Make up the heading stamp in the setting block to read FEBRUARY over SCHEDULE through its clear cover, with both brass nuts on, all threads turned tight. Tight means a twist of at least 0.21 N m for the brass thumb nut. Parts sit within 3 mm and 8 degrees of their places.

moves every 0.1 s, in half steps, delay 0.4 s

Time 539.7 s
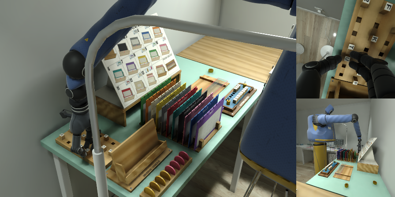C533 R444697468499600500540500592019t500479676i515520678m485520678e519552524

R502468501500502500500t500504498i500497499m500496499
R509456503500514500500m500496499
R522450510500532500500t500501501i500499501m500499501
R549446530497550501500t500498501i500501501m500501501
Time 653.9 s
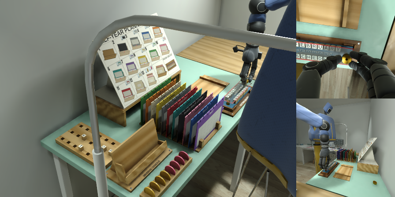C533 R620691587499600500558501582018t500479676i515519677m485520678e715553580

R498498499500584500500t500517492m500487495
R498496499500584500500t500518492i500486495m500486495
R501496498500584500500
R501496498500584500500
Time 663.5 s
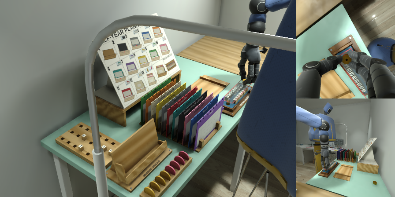C533 R620691588499600500528501404016t500480676i515517677m485519678e719561579

hold
Rt500501500
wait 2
R497496497500464500500
R497494497500428500500
R497492497500418500500t500498500i500502500m500501500e495488502
R497492497502416501500m500502500e495486502
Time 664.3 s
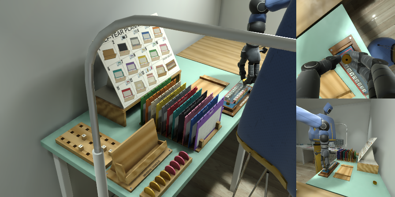C533 R620691589499600500529501404022t500478676i515521677m485522678e719561579

R498494495502416501500e500492500
R499496496500418500500
R499498496500418500500i500501501
R498496495502418501500t500499501e497490501
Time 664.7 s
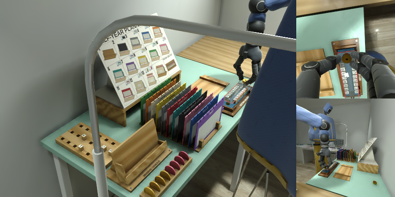C533 R619690588499600500572501431023t500477676i515522677m485522678e718559579

R499498496502416501500
R499496496500416500500
R502498494500416500500e500494500
R499498496500416500500t500505500i500495500m500496500
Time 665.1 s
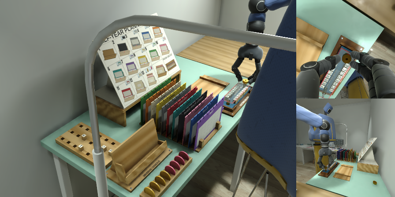C533 R619690588499600500599501489026t500476676i515523678m485524678e717557580

R499500496500416500500t500506500m500495500
R499502496502424501500t500506500i500495500m500495500e500496500
R499500496502454501500t500504498i500498499m500498499
R501498498500492500500t500511495i500492497m500493497
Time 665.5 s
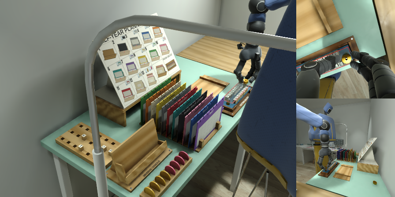C533 R619690588499600500586501551027t500475677i515524678m485524678e716555580

R501500498500534500500t500515494i500489496m500490496
R498498499500568500500t500513495i500490497e503510499
R498496499500582500500t500515494i500489496m500489496
R498496499500584500500t500516493i500489496m500487496
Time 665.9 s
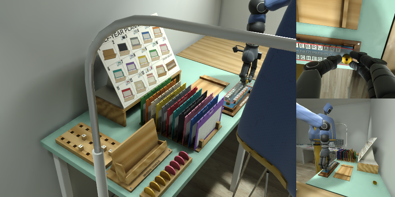C533 R619691587499600500555500583019t500479677i515520678m485520678e715554580

R498498499500584500500t500517493i500488496
R498496499500584500500e503506499
R501496498500584500500
R501498498500584500500
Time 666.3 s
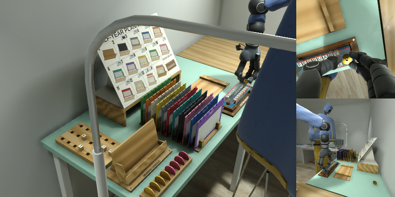C533 R619691588499600500592501538016t500481676i515518677m485520677e716556580

R501498498500584500500t500515494i500489496
R500496500500582500500
R500496500500582500500e504506499
R501498498500584500500
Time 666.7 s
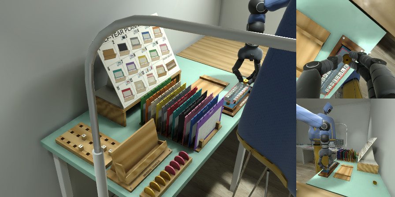C533 R619691588499600500597501474015t500481676i515518678m485519678e717558580

R501498498500584500500
R501496496500578500500t500511496i500492497m500491497e505506498
R499496497500548500500t500504499i500497499m500497499
R499496497t500499500i500501500m500501500
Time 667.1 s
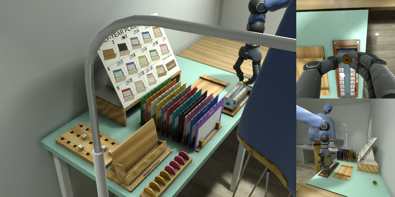C533 R620691589499600500568501427015t500481676i515518678m485519678e717560579

R499496497500502500500t500498500i500502500m500502500
Rt500497500i500503500m500503500
Ri500503500m500503500
Rt500498500i500503500
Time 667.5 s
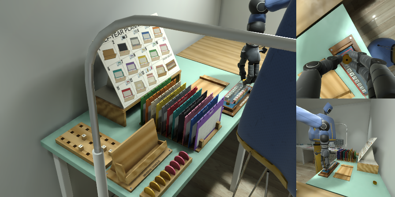C533 R620691589499600500529501404017t500480676i515518678m485520678e718561579

Rm500501500
hold
Ri500501500
Rt500499500
Ri500501500
Rt500498500
R499496496500494500500
R498496495500460500500
R497494497500422500500
R497494497500408500500e495490502
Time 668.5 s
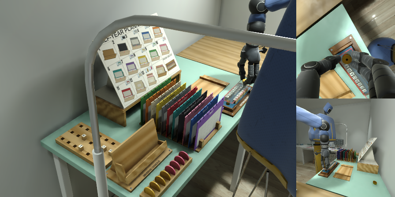C533 R620691589499600500529501404026t500476676i515523678m485524678e718561579

R498494495502406501500
R498494495502406501500
R499494496502406501500e500490500
R499496496500406500500
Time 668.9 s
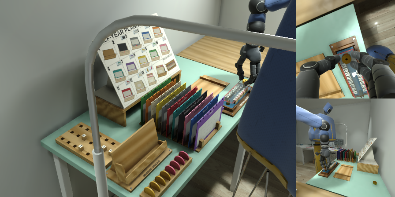C533 R620691588499600500564500423027t500474676i515524678m485524678e717559579

R499498496500404500500
R499498496500404500500e497490501
R499496496502406501500
R500496494502406501500
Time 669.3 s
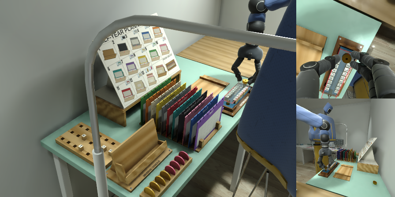C533 R619690588499600500597501476027t500474676i515524678m485524678e717558580

R502498494500406500500t500504500i500496500m500496500e500492500
R501500496500406500500t500508500i500493500m500493500
R499500496500410500500t500505499i500496499m500496499e497492501
R499502496500446500500t500511496i500492497m500491497
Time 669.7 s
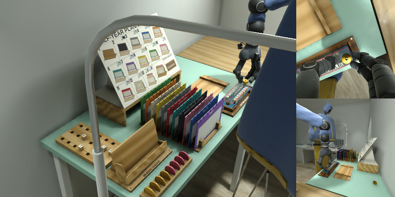C533 R619690588499600500588501548027t500474676i515524678m485524678e716555580

R501502498500490500500t500517492i500487495m500487495
R499500497500538500500t500518492i500486495m500486495
R498498499500578500500t500519492m500486495e503510499
R498498499500592500500
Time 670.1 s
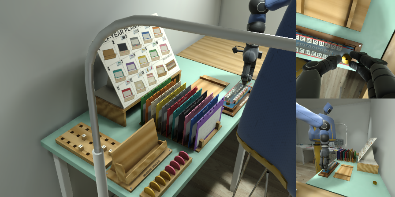C533 R620691587499600500534500594018t500479677i515519678m485519678e715553580

R498498499500594500500
R498498499500596500500e505514498
R498498499500596500500
R498498499500596500500
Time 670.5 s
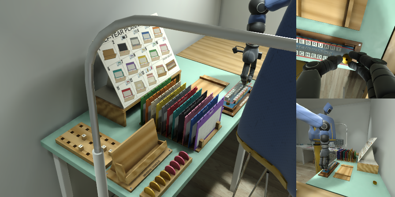C533 R619691587499600500555500583014t500481675i515517677m485518677e715554580

R500498500500594500500e505510498
R501498498500582500500
R499498497500568500500
R501498498500556500500
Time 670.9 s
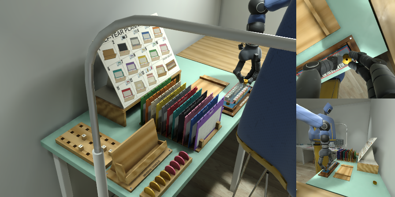C533 R619691588499600500597501525014t500481675i515517677m485518677e716557580

R498498499500542500500
R499498497500524500500
R499498497t500517493m500484494
hold
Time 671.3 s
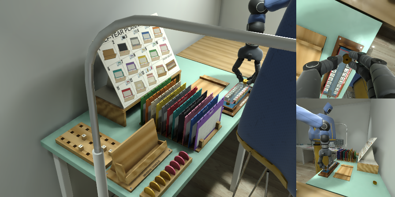C533 R619691588499600500593501463014t500481675i515517677m485518677e717559580

hold
R499498497500530500500e502502501
R499498497500554500500
R499498497500540500500
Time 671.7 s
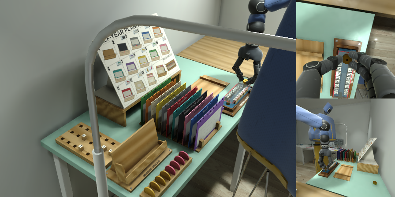C533 R619691588499600500584501446014t500481675i515517677m485519677e717559579

hold
Ri500490496m500482493
hold
Rt500514494i500492497m500486495
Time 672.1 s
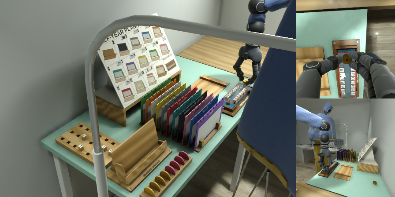C533 R620691588499600500570501429015t500481675i515516676m485520677e717560579

Rt500505498i500497499m500495498
Rt500499500i500501500m500501500
Rt500498500i500502500m500502500
Rt500497500i500504500m500503500
Ri500503500m500502500
Ri500503500
